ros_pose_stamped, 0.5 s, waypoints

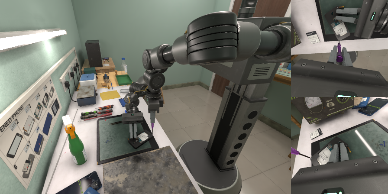R 619 155 29, 5 86 -51, 100 -5 0, 8. L 521 149 121, 0 0 -100, -14 -99 0, 16. Camera 636 651 521, -14 -87 -48, -99 16 0
right_pose: {position: {x: 0.6186, y: 0.1550, z: 0.0290}, orientation: {x: -0.631, y: -0.598, z: -0.360, w: 0.338}}
right_gripper: {position: 0.0079}
left_pose: {position: {x: 0.5211, y: 0.1488, z: 0.1215}, orientation: {x: 0.997, y: -0.073, z: 0.001, w: 0.001}}
left_gripper: {position: 0.0159}

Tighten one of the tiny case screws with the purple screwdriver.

right_pose: {position: {x: 0.6183, y: 0.1542, z: 0.0261}, orientation: {x: -0.633, y: -0.599, z: -0.357, w: 0.337}}
right_gripper: {position: 0.0090}
left_pose: {position: {x: 0.5221, y: 0.1515, z: 0.1207}, orientation: {x: 0.864, y: 0.503, z: 0.002, w: 0.000}}
left_gripper: {position: 0.0003}
